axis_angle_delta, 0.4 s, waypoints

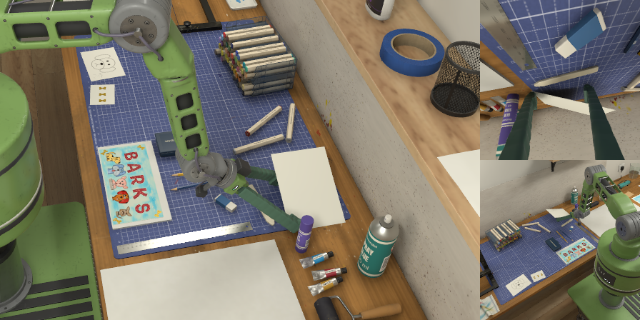R -60 -750 25, 2 -77 -64, 100 -1 4, 131. Camera -1093 -233 1306, 66 -24 -71, -27 -96 8

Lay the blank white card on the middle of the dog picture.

position: -0.9 0.3 -0.3; rotation: 0.41 -0.83 0.38 1.0; gripper: 10.8
